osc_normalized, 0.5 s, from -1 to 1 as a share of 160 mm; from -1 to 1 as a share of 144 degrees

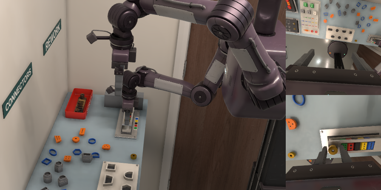R 476 -310 74, 0 0 -100, -4 -100 0, 36. L 508 153 522, 0 0 -100, 0 -100 0, 110. Base. Camera 477 1272 1138, -3 -86 -51, -100 0 7

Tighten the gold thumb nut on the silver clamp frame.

[0.002, -0.001, -0.002, 0.000, 0.000, 0.088, 1.00, 0.000, 0.000, 0.000, 0.000, 0.000, 0.000, -1.00, 0.000, 0.000, 0.000]
